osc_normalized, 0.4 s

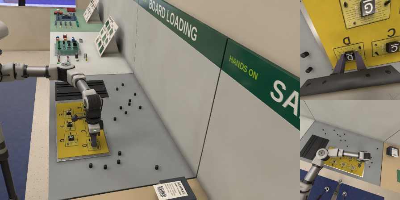R 328 -577 878, 0 0 -100, 69 73 0, 29. Base. Camera -517 -1285 1729, 78 39 -48, 49 -87 9

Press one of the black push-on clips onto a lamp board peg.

[0.143, 0.021, 0.162, -0.001, 0.000, 0.139, 0.28, 0.000, 0.000, 0.000]
